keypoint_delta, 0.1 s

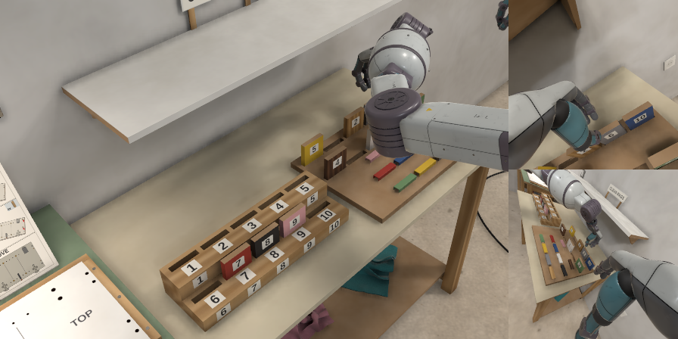R 740 744 1473, 0 100 0, -99 0 13, 119, tips 21 -14 152, 30 130 154, 6 130 155. L 308 916 1462, 0 100 -1, 67 -1 -74, 24, tips 21 -36 153, 30 -80 155, 6 -81 154. Base. Camera 1824, -4 64 77, 100 7 0

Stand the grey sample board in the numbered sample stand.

R500499500499501499499500499t500500500i500500500 L505514510502500499496499506t500500500m500501500 B500500500
